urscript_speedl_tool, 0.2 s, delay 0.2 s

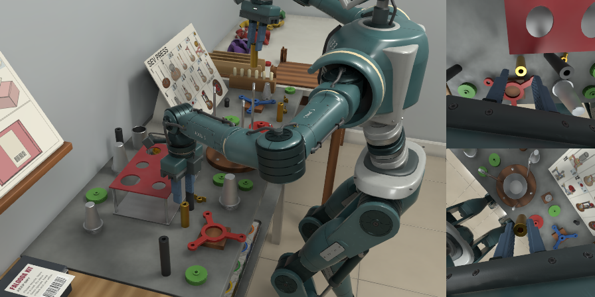R 97 490 1369, -12 98 -13, -72 1 70, 21. L -91 723 958, 0 100 0, 53 0 85, 40. Base. Camera 828, 0 53 85, 100 -1 0

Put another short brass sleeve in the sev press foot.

speedl(in_tool([0.186, 0.082, 0.084, 0.05, -0.01, -0.19]), a=5) # right
rq_move(226) # right
speedl(in_tool([0.000, 0.000, 0.000, 0.00, 0.00, 0.00]), a=5) # left
rq_move(162) # left
set_base([0.000, 0.000, 0.00])
